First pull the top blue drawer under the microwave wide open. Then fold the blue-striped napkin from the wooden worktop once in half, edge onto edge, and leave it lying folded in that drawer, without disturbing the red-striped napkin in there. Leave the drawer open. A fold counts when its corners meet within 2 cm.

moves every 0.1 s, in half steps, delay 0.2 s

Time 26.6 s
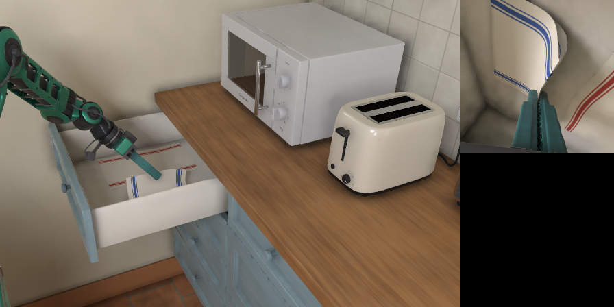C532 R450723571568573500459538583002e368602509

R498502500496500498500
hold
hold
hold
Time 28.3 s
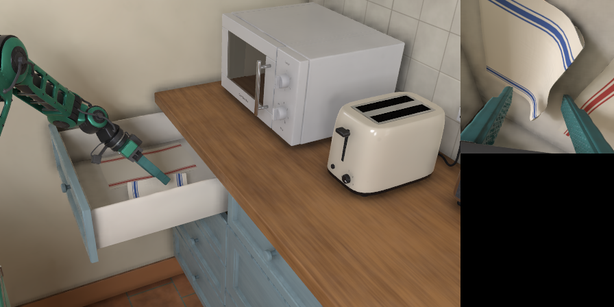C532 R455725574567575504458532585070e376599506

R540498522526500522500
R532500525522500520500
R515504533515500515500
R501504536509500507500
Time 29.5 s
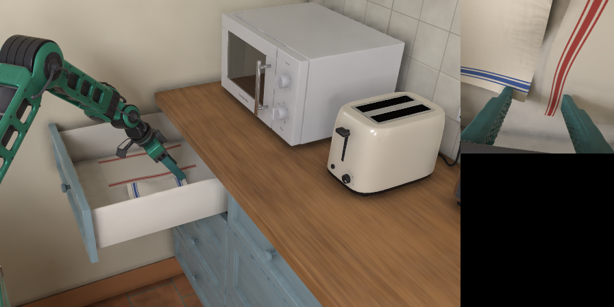C532 R462729592549583527456498590070e392602504

hold
hold
R494480497500498500540e504508504
R487460493496498502500
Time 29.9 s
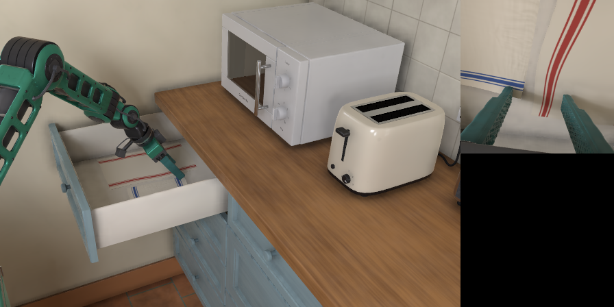C532 R462730593549583527456497590070e392602504

R477432486494500505500
R470416477491500507500
R456406462489500511500
R451414448489502515500
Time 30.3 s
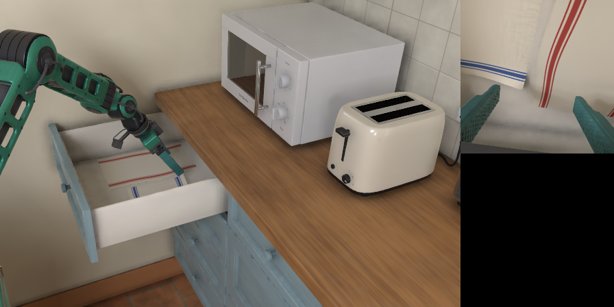C532 R458717590546585524455499589110e389594498

R448416437490502517500
R445422429488500517500
R445424429488500517500
R443424427486500517500
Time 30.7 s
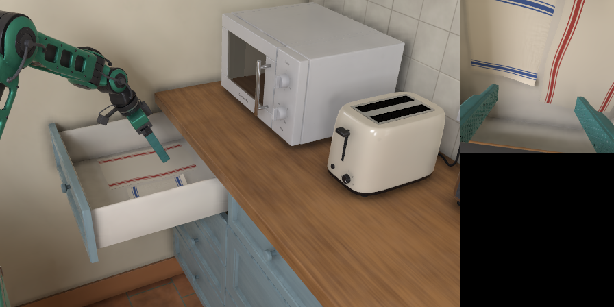C532 R447700578536591517455501589110e385580485

R441424425486502517500
R443428429488502517500
R447428431490500517500
R452436436489500515500
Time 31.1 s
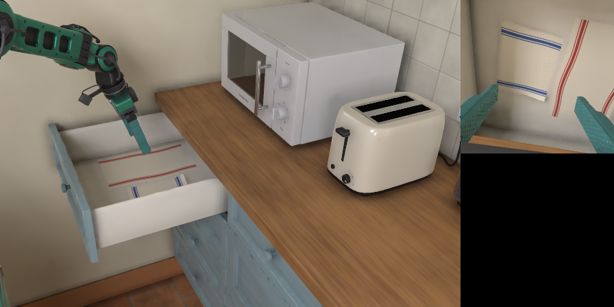C532 R436684563525596509456503590110e381569471

R461452453491500511500
R473470470493500509500
R489486485
R495494494
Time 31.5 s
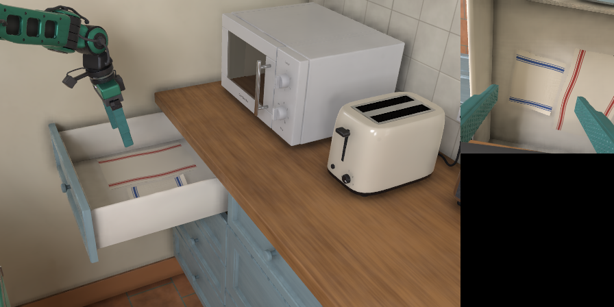C532 R428674553517598504455504589110e379564461

hold
R498498498
hold
hold
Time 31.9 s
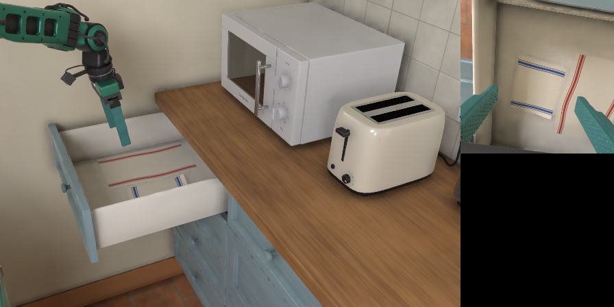C532 R428674552516599503455505589110e379564461

hold
hold
hold
hold
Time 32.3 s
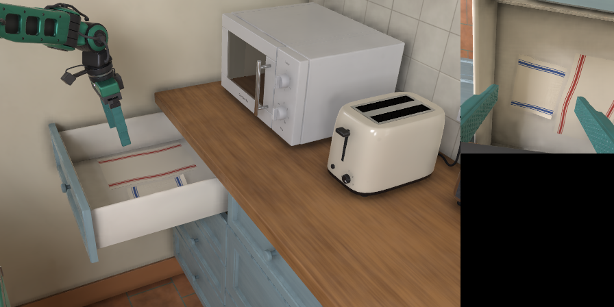C532 R428674552516599503455505589110e379564461

hold
hold
hold
hold
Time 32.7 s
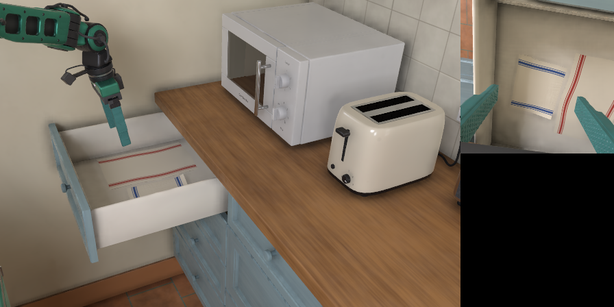C532 R428674552516599503455505589110e379564461

done
